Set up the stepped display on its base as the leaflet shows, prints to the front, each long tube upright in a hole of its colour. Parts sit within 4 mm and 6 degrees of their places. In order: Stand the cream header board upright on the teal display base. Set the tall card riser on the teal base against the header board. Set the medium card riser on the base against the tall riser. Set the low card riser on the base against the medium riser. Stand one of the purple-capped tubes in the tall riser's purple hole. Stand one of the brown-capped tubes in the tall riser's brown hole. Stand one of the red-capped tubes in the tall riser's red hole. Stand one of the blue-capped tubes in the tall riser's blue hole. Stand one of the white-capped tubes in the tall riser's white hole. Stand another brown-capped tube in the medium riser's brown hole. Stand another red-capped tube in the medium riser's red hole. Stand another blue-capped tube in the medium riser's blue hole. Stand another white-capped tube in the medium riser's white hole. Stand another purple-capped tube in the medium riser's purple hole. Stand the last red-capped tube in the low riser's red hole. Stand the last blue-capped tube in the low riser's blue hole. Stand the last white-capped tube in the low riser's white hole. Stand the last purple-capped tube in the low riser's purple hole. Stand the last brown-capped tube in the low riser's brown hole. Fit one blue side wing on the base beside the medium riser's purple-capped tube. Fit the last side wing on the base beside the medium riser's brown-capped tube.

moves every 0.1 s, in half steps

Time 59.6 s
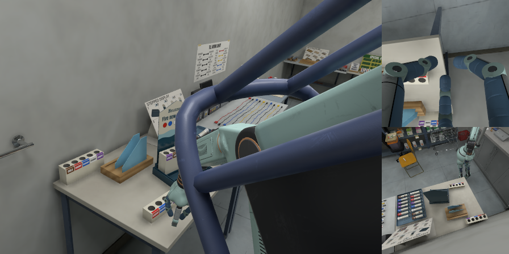C524 R505663430487599509409492461027t500479647i519511646m481511647e542555359

B494518500
B494517500
B494516500
B495515500
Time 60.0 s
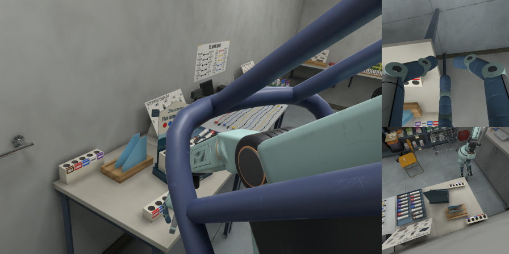C524 R503663422487599509409491461027t500479647i519511646m481511647e541555351

B496512500
B496510500
B497509500
B497507500
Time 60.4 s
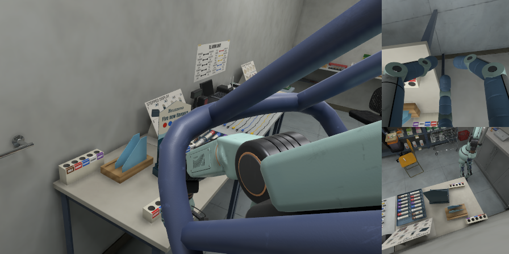C524 R503663418487599509409491461027t500479647i519511646m481511647e540555346

B498505500
B499504500
hold
B501501500
